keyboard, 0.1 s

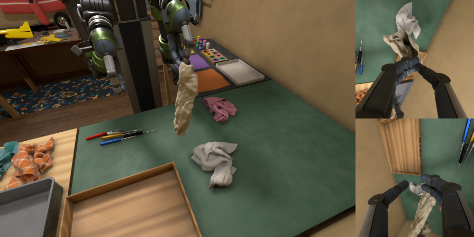R -181 256 393, 15 89 -43, -29 46 84, 25, tips 0 -21 145, 12 20 146, -12 21 147. L 11 210 455, 16 85 -49, 53 -50 -69, 0, tips 0 3 144, 12 0 145, -12 -6 148. Base. Camera 600, -3 70 72, 100 4 0

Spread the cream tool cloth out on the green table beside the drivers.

R> a5 f14 w5 i2 j1 x8 thumb 0 6 -2 index 0 -5 -1 middle 0 -5 -1 L> a9 f14 s1 i1 j1
